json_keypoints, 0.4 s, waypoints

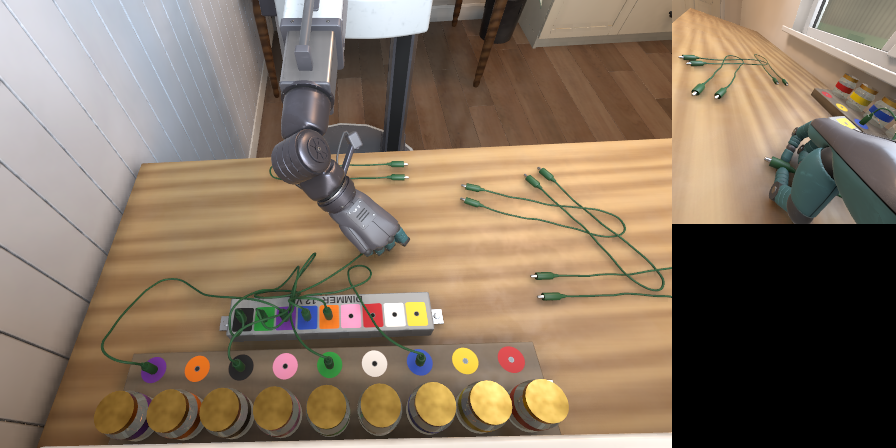R 598 157 -4, -23 18 -96, 60 80 0, 0, tips 18 36 104, 22 58 104, 7 32 76, -8 29 70, -16 30 60. Base. Camera 964 145 582, -55 -11 -83, -13 99 -5
{"arm": {"points": [626.0, 135.4, 110.9, 591.8, 148.9, -3.8, 603.8, 164.9, -3.7], "thumb": [18.4, 36.2, 104.2], "index": [21.7, 57.6, 104.1], "middle": [6.5, 32.2, 76.5], "ring": [-8.4, 28.8, 69.8], "little": [-16.4, 30.2, 59.6]}, "base": [0.0, 0.0, 0.000]}

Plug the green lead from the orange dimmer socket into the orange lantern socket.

{"arm": {"points": [625.9, 135.7, 110.1, 591.7, 149.1, -4.6, 603.7, 165.1, -4.6], "thumb": [19.7, 50.7, 94.3], "index": [22.1, 43.1, 94.5], "middle": [7.1, 31.6, 71.1], "ring": [-8.3, 28.3, 64.5], "little": [-16.4, 31.2, 57.6]}, "base": [0.1, 0.0, 0.000]}
